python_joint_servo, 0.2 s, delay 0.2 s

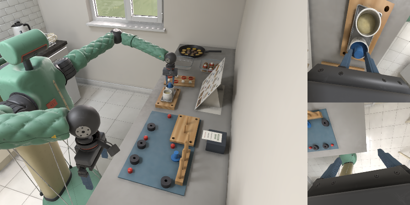R joints -14 124 24 106 123 -86 26, 653 -486 1312, 0 0 -100, 0 -100 0, 110. L joints 110 72 -118 98 -85 80 -67, 734 589 995, 0 0 -100, -100 0 0, 38. Torso joints 689. Base. Camera 935 -865 1900, -18 78 -60, 98 21 -3
right.servo_j([-0.252, 2.165, 0.412, 1.851, 2.148, -1.505, 0.461])
right.gripper.move(0.110)
left.servo_j([1.921, 1.265, -2.060, 1.703, -1.489, 1.401, -1.164])
left.gripper.move(0.038)
torso.move(0.689)
base.move(0.000, 0.000, 0.000)

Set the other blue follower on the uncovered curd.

right.servo_j([-0.254, 2.164, 0.411, 1.852, 2.147, -1.502, 0.461])
left.servo_j([1.941, 1.203, -2.053, 1.745, -1.473, 1.408, -1.115])
left.gripper.move(0.041)
torso.move(0.691)
